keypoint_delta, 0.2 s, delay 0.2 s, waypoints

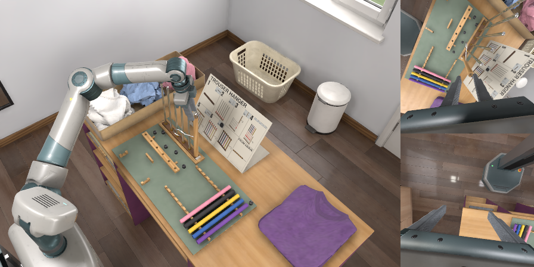R 119 1130 154, 0 100 0, -62 0 79, 128. L -33 1083 981, 20 98 8, 19 -12 98, 37. Base. Camera 1442, 0 78 63, 100 0 0

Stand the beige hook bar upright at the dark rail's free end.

R500500500 L538507526465512478441499485 B500500500
